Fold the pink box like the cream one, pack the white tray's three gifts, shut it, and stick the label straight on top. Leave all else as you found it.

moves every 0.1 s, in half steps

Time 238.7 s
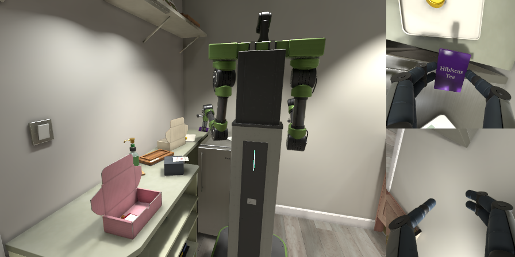C513 R696582664528549582454432557057t500463645i512536646m488537646e651593562 L519609723484595528511473596052t500536645i512468646m488465647e543592608

L602494445516518501500
L565498464
hold
hold
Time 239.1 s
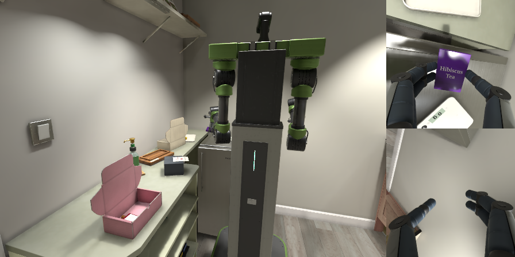C513 R696582664528549582454432557057t500463645i512536646m488537646e651593562 L535608714486591538521465591052t500536645i512468646m488465647e545593596

hold
hold
L500498498
hold
hold
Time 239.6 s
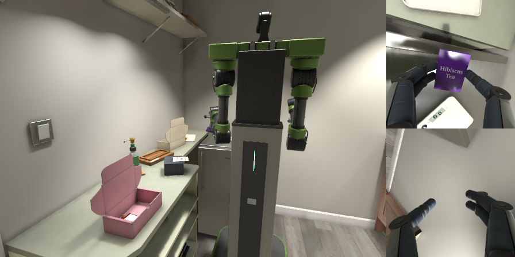C513 R696582664528549582454432557057t500463645i512536646m488537646e651593562 L536608714487592538521465591052t500536645i512468646m488465647e545593596

B498499506
B494497516
B489494527
B484492537
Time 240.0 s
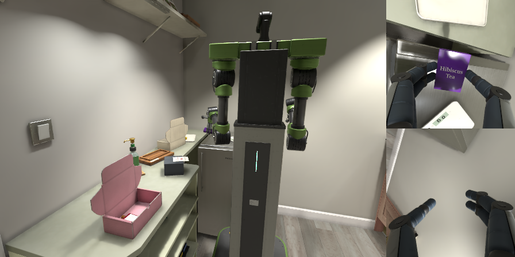C513 R691582667523550584451432554057t500463645i512536646m488537646e651593562 L527609708484592537515465593052t500536645i512468646m488465647e544593592

B480490548
B477489557
B474487564
B472485570
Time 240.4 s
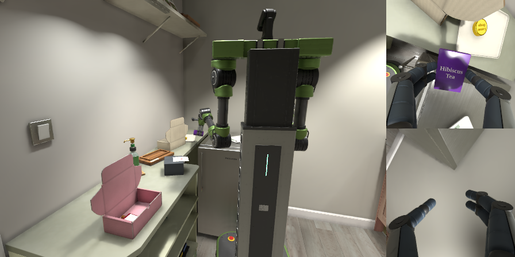C513 R672582670508549587442432545057t500463645i512536646m488537646e652593560 L504608682478592534499465594052t500536645i512468646m488465647e542593573

B470484575
B469483579
B469483580
B469483580
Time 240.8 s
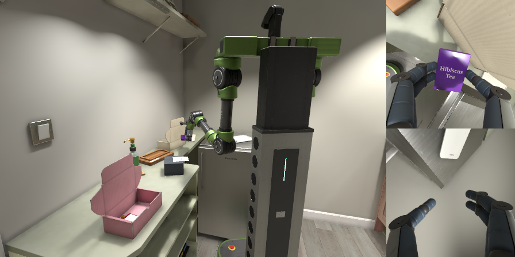C513 R651582672490549586434432532057t500463645i512536646m488537646e653593560 L484608649472592529480465592052t500536645i512468646m488465647e543593546

B469484577
B470484574
B473485569
B476487563
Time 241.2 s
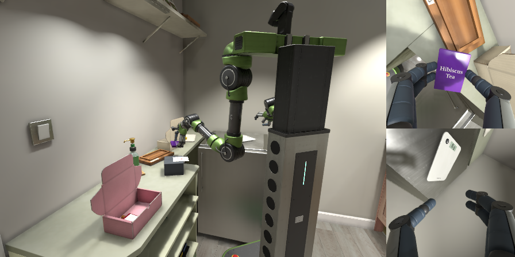C513 R625582667470549581429432515057t500463645i512536646m488537646e655593560 L469608604466592521458465584052t500536645i512468646m488465647e550593522

B479489554
B482491545
B486493535
B490496524
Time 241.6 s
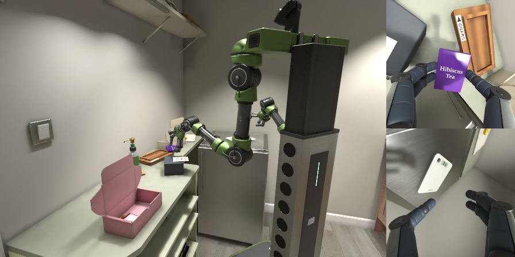C513 R613582663460549577427432506057t500463645i512536646m488537646e656593560 L466608581463592517448465578052t500536645i512468646m488465647e558593508

B494498513
hold
hold
hold
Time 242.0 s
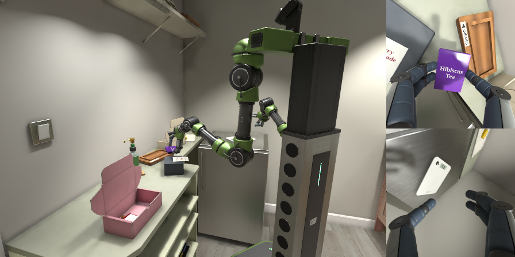C513 R611582662458550576427432505057t500463645i512536646m488537646e656593559 L465608578463592516447465577052t500536645i512468646m488465647e559593505

hold
hold
hold
hold
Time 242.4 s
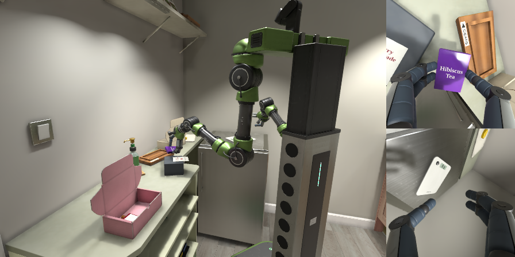C513 R611582662458549576427432505057t500463645i512536646m488537646e656593559 L466608578463592516447465577052t500536645i512468646m488465647e559593505

hold
hold
L493488485485512509500
L484478468471524517500
L472462446452538529500
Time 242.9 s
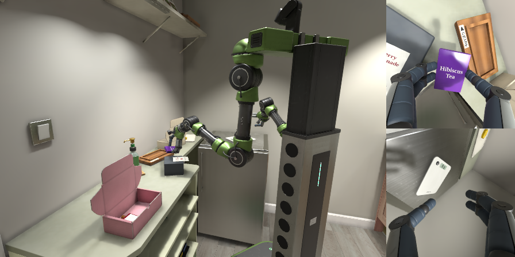C513 R611582662458549576427432505057t500463645i512536646m488537646e656593559 L464607576460591512453469582052t500536645i512468646m488465647e558593506

L466452431440546537500
L461442419432552540500
L462440413428556543500
L465438407428556541500
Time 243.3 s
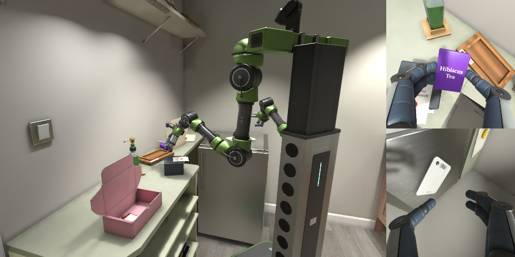C513 R611582662458549576427432505057t500463645i512536646m488537646e656593559 L457598563441580494483496599052t500536645i512468646m488465647e557593506

L469438402426556539500
L472438401425556537500
L476440401423556536500
L480444400422556532500
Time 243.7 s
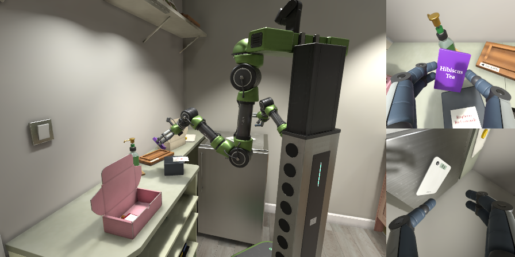C513 R611582662458549576427432505057t500463645i512536646m488537646e656593559 L452589548423562487509532594052t500536645i512468646m488465647e559593505

L485450401422556528500
L489456402423554522500
L493462404424552519500
L496468407425552515500
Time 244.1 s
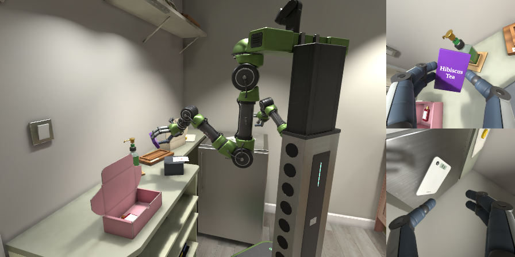C513 R611582662458549576427432505057t500463645i512536646m488537646e656593559 L449580532410543490528572564052t500536645i512468646m488465647e561593504

L500474409425552511500
L502480410426550505500
L505484412427550501500
L505490414428548496500
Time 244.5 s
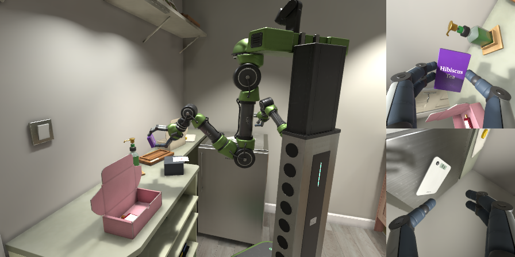C513 R611582662458549576427432505057t500463645i512536646m488537646e656593559 L448575515406535504535593511052t500536645i512468646m488465647e561593504

L507496415428548494500
L509502415429548490500
L511506415428550484500
L511514413431550478500
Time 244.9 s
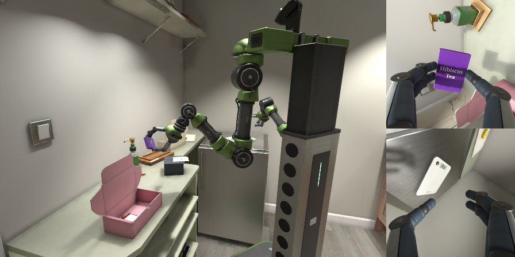C513 R611582662458549576427432505057t500463645i512536646m488537646e656593559 L450576500411543514536585462052t500536645i512468646m488465647e557593504

L511520411430550474500
L510528409433552467500
L510534407435554463500
L509544401437556456500
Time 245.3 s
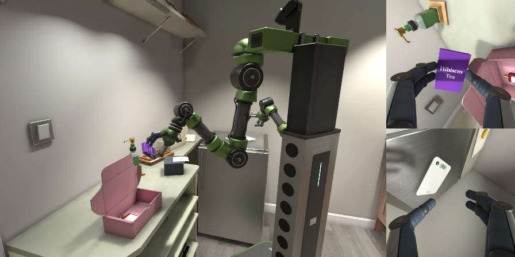C513 R611582662458549576427432505057t500463645i512536646m488537646e656593559 L451580485426564518530556423052t500536645i512468646m488465647e550593502

L506552395441558452500
L501560390448562446500
L496566385455566441500
L487570380467570439500
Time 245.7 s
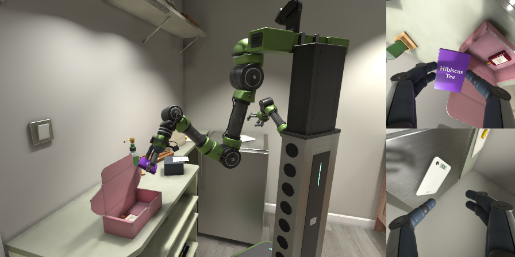C513 R611582662458549576427432505057t500463645i512536646m488537646e656593559 L452591467455588516509522403052t500536645i512468646m488465647e539591497

L481570379477572439500
L477562392486566446500
L477550413494556456500
L484530446497536474500
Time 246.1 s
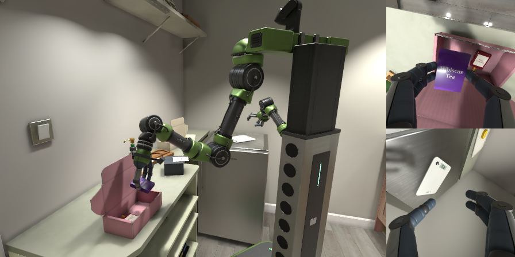C513 R611582662458549576427432505057t500463645i512536646m488537646e656593559 L448603448494598516476514404052t500536645i512468646m488465647e526585488

hold
hold
hold
hold
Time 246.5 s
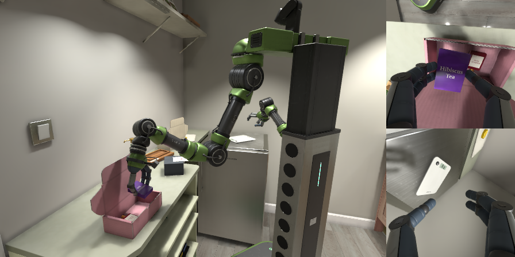C513 R611582662458549576427432505057t500463645i512536646m488537646e656593559 L448604445500599516469515406052t500536645i512468646m488465647e523584486

L502500500
hold
hold
L502500500
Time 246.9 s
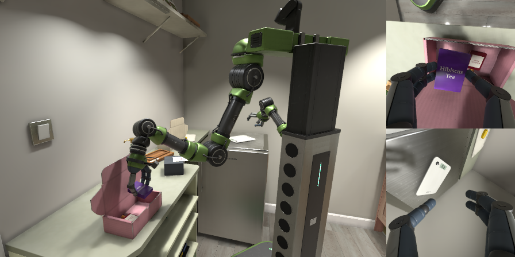C513 R611582662458549576427432505057t500463645i512536646m488537646e656593559 L447605445500599516470515406052t500536645i512468646m488465647e523584487

hold
L502500500
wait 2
L491536506
L482572513
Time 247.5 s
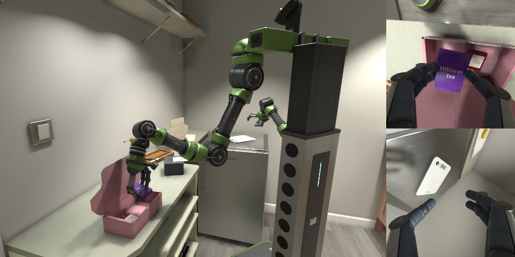C513 R611582662458549576427432505057t500463645i512536646m488537646e656593559 L446608446500599516470515406052t500536645i512468646m488465647e523584487

L485604519
L495608519500502500500
L502588514
L506558509t500494499m500506499
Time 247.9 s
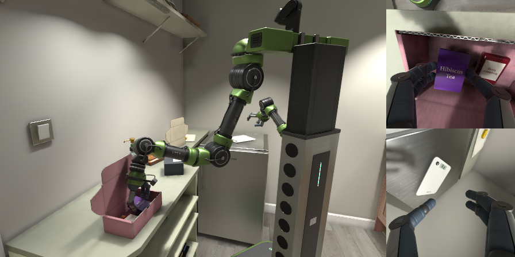C513 R611582662458550576427432505057t500463645i512536646m488537646e656593559 L445625449500599516469516406052t500536645i512468646m488465647e527586490

L502526502t500498500i500502500m500502500
L502510498t500501500i500499500m500499500
L501502496t500502500i500498500m500498500
L501500494t500503500i500497500m500497500
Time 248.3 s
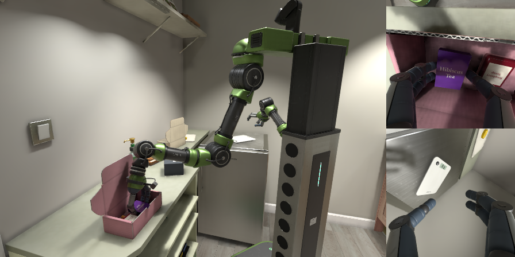C513 R611582662458549576427432505057t500463645i512536646m488537646e656593559 L445627449500599516469515406056t500537645i512466646m488464647e528586490

Lt500504500i500496500m500496500
Lt500503500i500498500m500498500
hold
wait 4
L504496499
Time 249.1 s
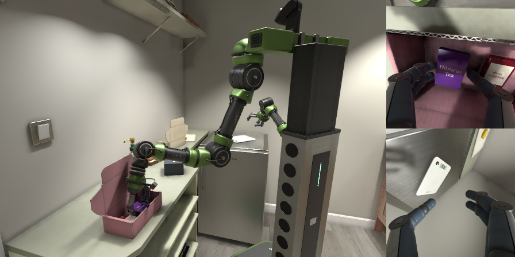C513 R611582662458549576427432505057t500463645i512536646m488537646e656593559 L445627448500599516469515406061t500540645i512463646m488461647e527586490

Lt500501500
hold
L502496500t500499500i500498500
Lt500499500
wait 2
L503466495
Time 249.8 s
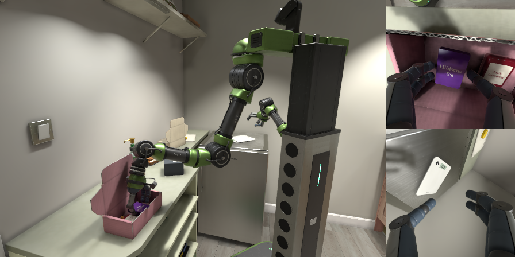C513 R611582662458549576427432505057t500463645i512536646m488537646e656593559 L445627448500599516469515406061t500540645i512462646m488461647e527586490

L503432495500500502500
L510398510499502508500
L521384537499508516500t500502500i500497500m500498499
L534400577496514525500
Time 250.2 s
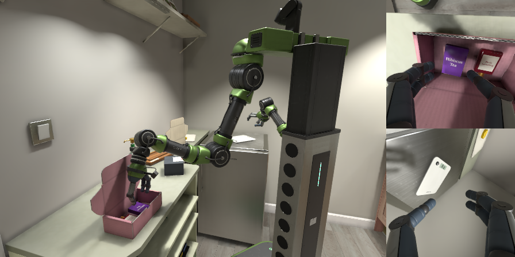C513 R611582662459549576427432505057t500463645i512536646m488537646e656593559 L445613450496599516467514407062t500540645i512461646m488461647e527586490

L546426614495520531500m500498500
L553452639493524532500
L553464649493526530500
L549470652492530524500
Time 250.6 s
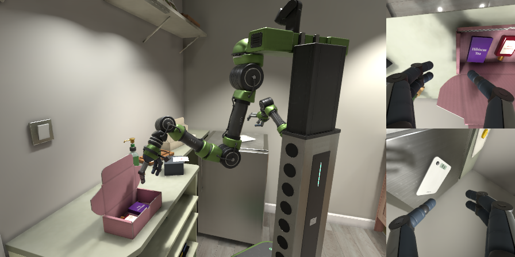C513 R611582662459550576427432505057t500463645i512536646m488537646e656593559 L453603471480597513454503411066t500541645i512459646m488459647e543592500

L545474652493534519500
L543478653492538514500
L541482653492542510500
L541484653493546505500
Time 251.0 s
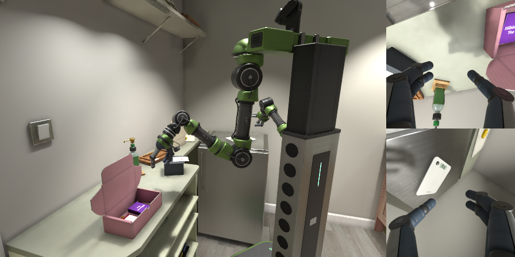C513 R611582662459549576427432505057t500463645i512536646m488537646e656593559 L460599497474596513437493423066t500542645i512459646m488459647e558593504

L539486654492548503500
L539488654496550501500
L540488656498552500500
L541486653502554502500
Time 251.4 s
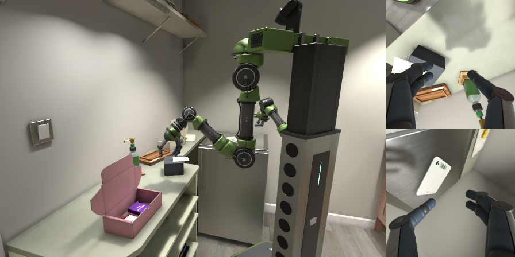C513 R611582662459549576427432505057t500463645i512536646m488537646e656593559 L467596523476596516418489444066t500542645i512459646m488459647e563593504

L539486654505554503500
L539484654509552505500
L537482652511550506500
L534482634514542508500
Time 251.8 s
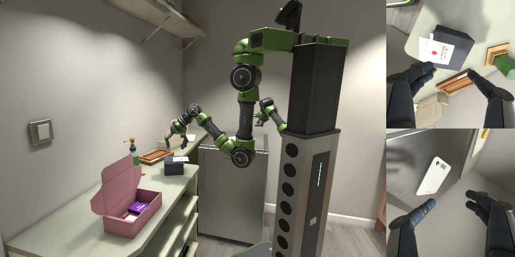C513 R611582662459549576427432505057t500463645i512536646m488537646e656593559 L474593549480595525405487471066t500542645i512459646m488459647e561593504

L525484609514532508500
L516490568511520504500
L508494533
hold
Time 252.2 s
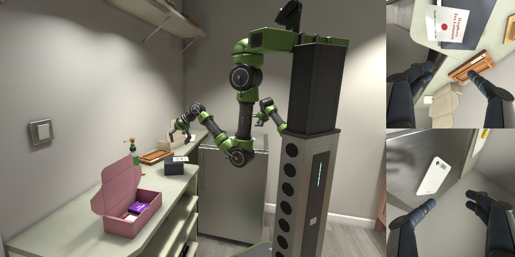C513 R611582662458549576427432505057t500463645i512536646m488537646e656593559 L477591564481592533402486484066t500542645i512459646m488459647e559593505

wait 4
L500500498
hold
hold
hold
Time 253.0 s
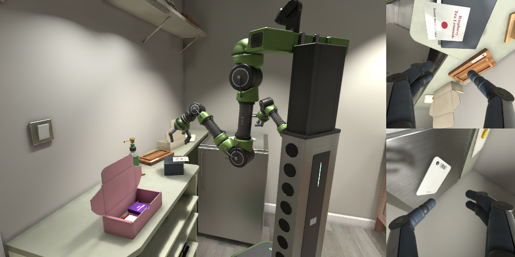C513 R611582662458549576427432505057t500463645i512536646m488537646e656593559 L477592564481592534402486485066t500542645i512459646m488459647e559593505

B500500499
B504502493
L502500498 B510504482
B517507468
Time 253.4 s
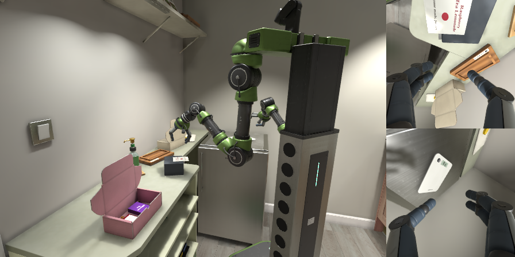C513 R615582663461549578428431507057t500463645i512536646m488537646e655593560 L477591570482592535402486488066t500542645i512459646m488459647e558593508

B524510455
B530513444
B534514436
B537514430
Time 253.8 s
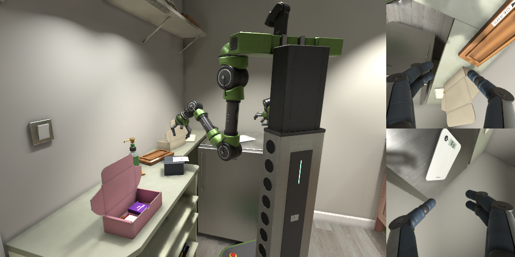C513 R629582671475549583430432520057t500463645i512536646m488537646e652593561 L477592603489592537401486505066t500542645i512459646m488459647e547593525

B540515426
B541515424
B540515425
B537514428
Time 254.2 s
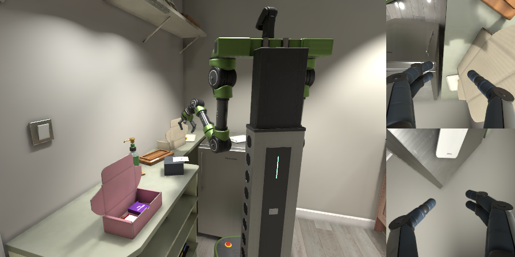C513 R650582678494550587436432535057t500463645i512536646m488537646e648593565 L487592645498592538405486527066t500542645i512459646m488459647e538593553

B534514434
B530512443
B524510454
B517507466
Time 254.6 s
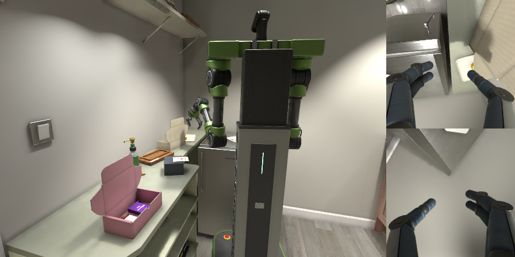C513 R666582679508550586442432545057t500463645i512536646m488537646e646593568 L500592673504592538410486542066t500542645i512459646m488459647e535593575

B511505479
hold
hold
L500498502500500502500 B500500500
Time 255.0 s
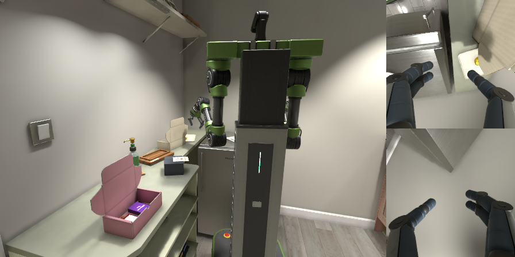C513 R668582678510549586443432546057t500463645i512536646m488537646e645593568 L502592676505592538411486544066t500542645i512459646m488459647e535593580

L502502532493504507500
L503508575482506515500
L492520617466508524500
L476530642451506531500
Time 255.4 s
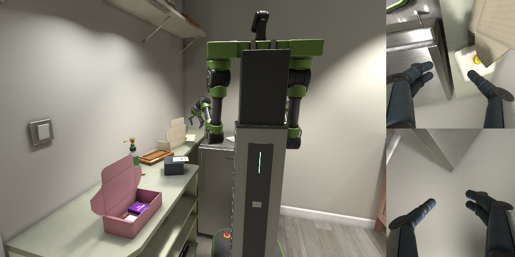C513 R669582678511549586444432546057t500463645i512536646m488537646e645593569 L501594690496596526415483549066t500542645i512459646m488459647e533592592

L448544645445500524500
L426556635449492511500
L405568618463482496500
L394576602479474485500
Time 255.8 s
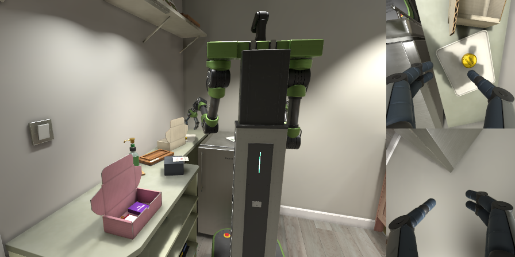C513 R669582678511550586444432546057t500463645i512536646m488537646e645593569 L491603710489599500414491550066t500542645i512459646m488459647e527582623

L401574582497472482500
L417564561509472484500
L449542535512480490500
L476520514
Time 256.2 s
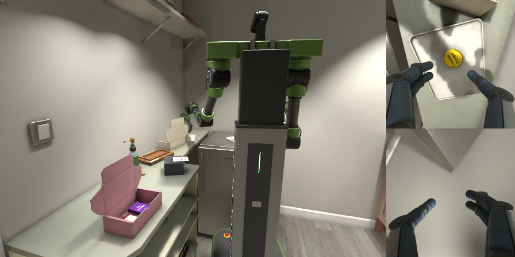C513 R668582678511549586444432546057t500463645i512536646m488537646e645593569 L477615723500600499406500535066t500542645i512459646m488459647e519573636

hold
hold
hold
L500498498
L497520494t500503500i500498500m500498500
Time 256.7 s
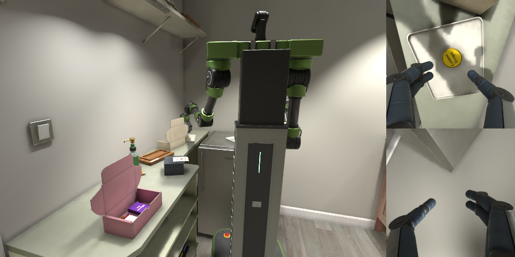C513 R669582678511549586444432546057t500463645i512536646m488537646e645593569 L476615723500600500406500534066t500542645i512459646m488459647e518573635

L491556485
L490580479t500502500
L493576485
L499554492
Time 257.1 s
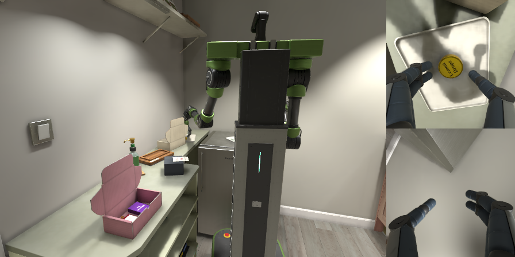C513 R669582678511549586444432546057t500463645i512536646m488537646e645593569 L475624721500600500406500534070t500544645i512458646m488457647e518575633

L501528496
hold
hold
Lt500491500i500509500m500508500
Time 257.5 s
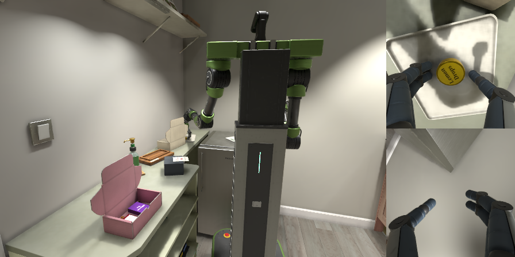C513 R669582678511549586444432546057t500463645i512536646m488537646e645593569 L475630721500600500406500534070t500544645i512458646m488457647e518576632

Lt500488500i500512500m500512500
L500498498t500488500i500512500m500512500
Lt500488500i500512500m500512500
Lt500498500i500501500m500501500
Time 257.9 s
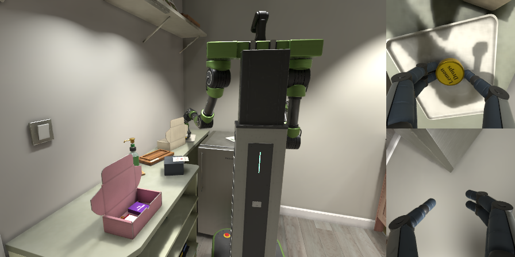C513 R669582678511549586444432546057t500463645i512536646m488537646e645593569 L475629721500600500406500534047t500533646i512468646m488468647e518576632

Lt500496499i500502500m500502499
Lt500493498i500505499m500504499
Lt500492498i500506499m500506499
Lt500491498i500508499m500508499
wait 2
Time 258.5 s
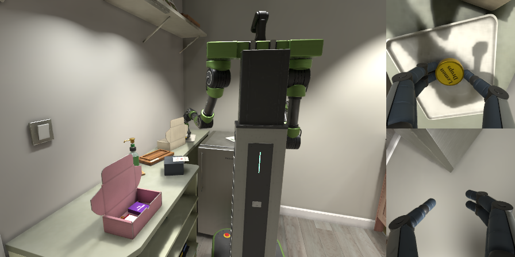C513 R669582678511549586444432546057t500463645i512536646m488537646e645593569 L475630721500600500406500534046t500531645i512468647m488468647e518576632

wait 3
L502498498
hold
hold
L506464499500502500500
L516434501498506498500
L553412511491518495500
L594412516484530493500
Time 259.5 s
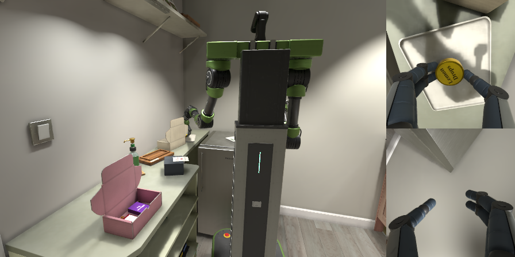C513 R668582678511549586444432546057t500463645i512536646m488537646e645593569 L477621721501600499407501538046t500531645i512468647m488468647e519575633

L631426518486540492500
L650440512495542493500
L659450503515538495500
L661454494534534498500
